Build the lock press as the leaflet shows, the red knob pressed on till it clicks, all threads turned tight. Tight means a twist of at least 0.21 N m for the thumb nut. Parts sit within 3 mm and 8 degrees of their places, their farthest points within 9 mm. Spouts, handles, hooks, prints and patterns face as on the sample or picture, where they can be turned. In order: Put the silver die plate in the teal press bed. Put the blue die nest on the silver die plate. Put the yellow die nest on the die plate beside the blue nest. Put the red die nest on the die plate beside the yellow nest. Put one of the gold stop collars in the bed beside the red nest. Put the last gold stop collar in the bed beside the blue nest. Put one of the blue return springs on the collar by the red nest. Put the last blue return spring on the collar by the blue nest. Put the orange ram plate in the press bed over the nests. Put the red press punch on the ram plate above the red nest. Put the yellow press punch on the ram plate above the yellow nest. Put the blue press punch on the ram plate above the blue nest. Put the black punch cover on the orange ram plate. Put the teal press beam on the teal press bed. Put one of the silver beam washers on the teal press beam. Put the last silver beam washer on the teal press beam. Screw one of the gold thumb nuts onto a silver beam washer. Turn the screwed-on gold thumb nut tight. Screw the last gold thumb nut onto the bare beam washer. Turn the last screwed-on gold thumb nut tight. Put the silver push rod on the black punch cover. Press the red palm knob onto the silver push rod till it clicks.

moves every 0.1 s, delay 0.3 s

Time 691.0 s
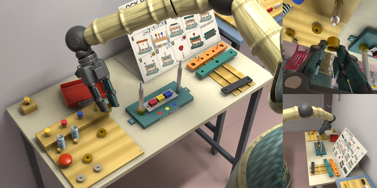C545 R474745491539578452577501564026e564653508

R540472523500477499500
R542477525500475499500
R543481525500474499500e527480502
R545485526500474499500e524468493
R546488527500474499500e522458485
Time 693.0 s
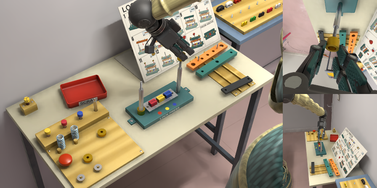C545 R536723528558578522465499594026e607619505

R500518500
R499523500
R499520500
R500514500
R500512499
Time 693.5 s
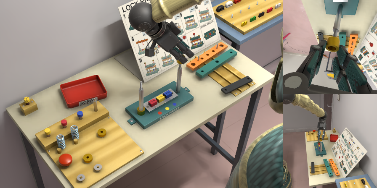C545 R535730528558578522465500594026e604623507

R500513499
R500519500
R500526500
R500531500
R500532500
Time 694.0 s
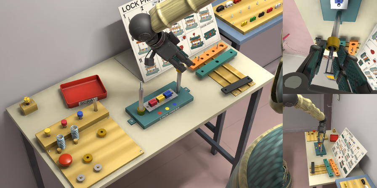C545 R535739528558578522465500594026e602627509

R500532499
R500531500
R499526500
R500520499
R500512499
